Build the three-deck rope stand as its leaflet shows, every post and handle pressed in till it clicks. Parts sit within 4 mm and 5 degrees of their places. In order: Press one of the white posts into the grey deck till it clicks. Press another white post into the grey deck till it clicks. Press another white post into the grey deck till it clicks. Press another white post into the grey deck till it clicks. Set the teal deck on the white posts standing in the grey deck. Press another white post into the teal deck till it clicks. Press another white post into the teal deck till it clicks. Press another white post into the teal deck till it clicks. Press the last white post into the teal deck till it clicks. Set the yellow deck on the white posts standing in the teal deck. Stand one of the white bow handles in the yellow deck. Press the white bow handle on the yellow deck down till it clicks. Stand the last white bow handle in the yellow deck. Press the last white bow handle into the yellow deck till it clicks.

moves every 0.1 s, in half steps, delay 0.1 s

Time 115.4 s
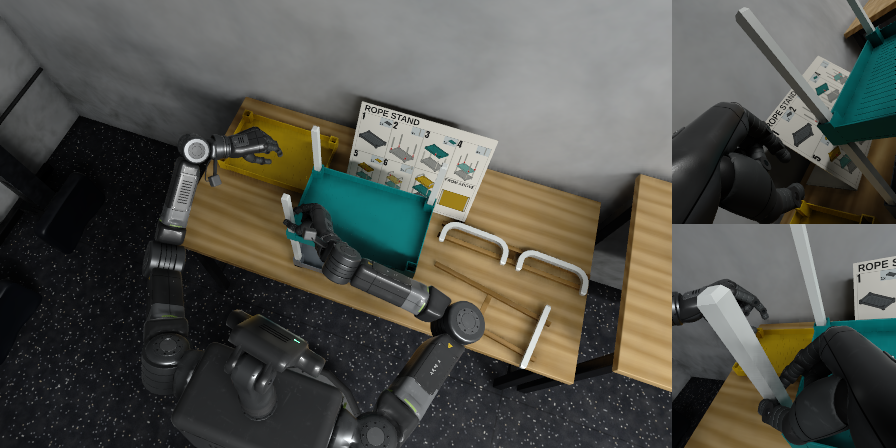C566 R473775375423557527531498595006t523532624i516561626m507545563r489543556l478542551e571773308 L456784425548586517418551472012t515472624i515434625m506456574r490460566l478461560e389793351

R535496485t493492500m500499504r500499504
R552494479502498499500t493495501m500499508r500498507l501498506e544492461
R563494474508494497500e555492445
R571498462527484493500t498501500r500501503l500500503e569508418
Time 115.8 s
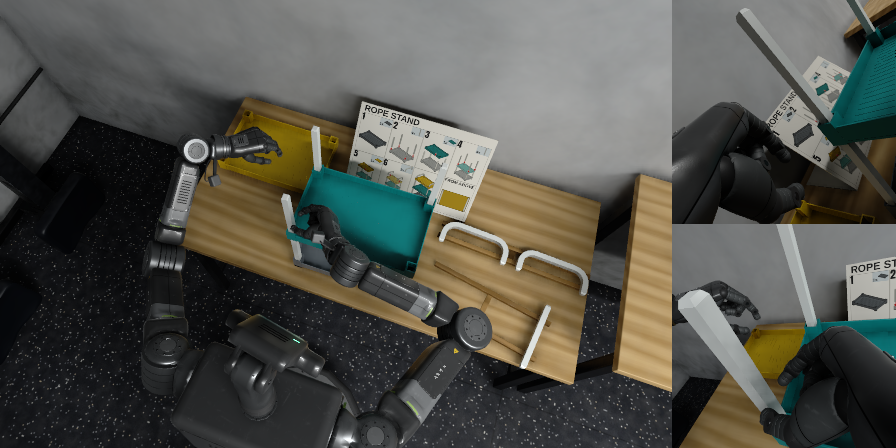C566 R479774373423558527531498595016t517524624i515568625m507543568r490541560l478540555e576773304 L456783425548586517418551472012t515472624i515434625m506456574r490460566l478461560e389792351

R572508451547476488500t499501500m499500502r500500502l500500502e575526393
R570514446560472485500m499500502r500500502e570532380
R565514445566472483500m500500502e556530376
R562518446566476483500m500500502l501500501e540534380
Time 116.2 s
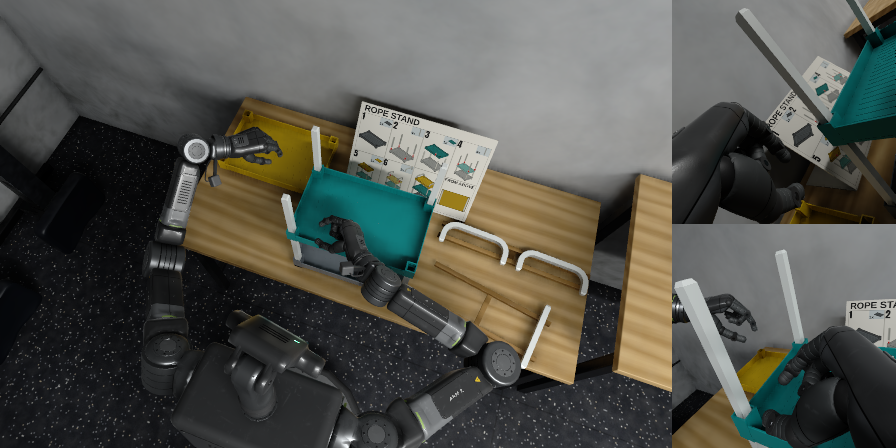C566 R493775364423555532516468593016t515525624i515569625m506543572r490541564l478539559e591776283 L456783425548586517418551472012t515472624i515434625m506456574r490460566l478461560e389792350

R560516447564482484500r500499501
R559518450560486485500
R559518451556490484500
R564520454550494485500
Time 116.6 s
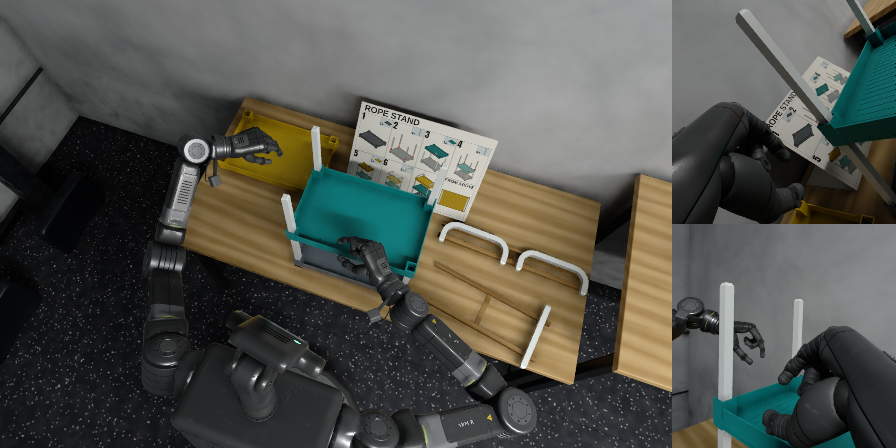C566 R506778354425548545498429571016t515525624i515569625m506543574r490540566l479539560e596784259 L456783425548586517418551472012t515472624i515434625m506456574r490460566l478461560e389792350

R571520456545498484500
R584522455540500482500
R596524453537504478500
R609526455530510477500
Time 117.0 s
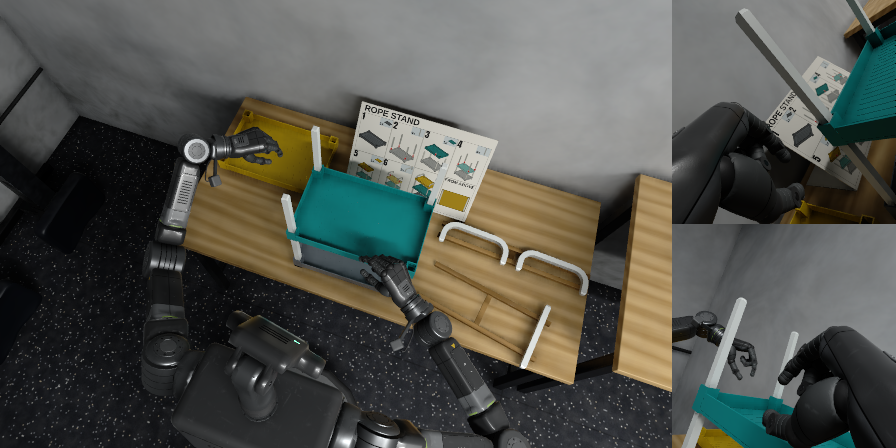C566 R521783345429541558486411544015t515525624i515569625m506543574r490540566l479539560e594791239 L456783425548586517418551472012t515472624i515434625m506456574r490460566l478461560e389792351

R616526457523512475500
R621528459518512472500
R619532460513512472500
R618540462513512472500e494468453
